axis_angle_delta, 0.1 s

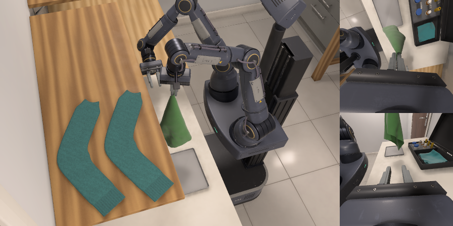R 420 -188 138, 4 97 -24, 100 -4 0, 30. L 421 74 395, 0 0 -100, 93 -36 0, 2. Base. Camera 724 866 1466, -20 -54 -82, -95 30 3

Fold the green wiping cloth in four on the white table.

right position: 0.0 0.0 0.0
left position: 0.3 -3.1 -0.2; rotation: 0.12 0.12 0.99 0.5; gripper: 0.0
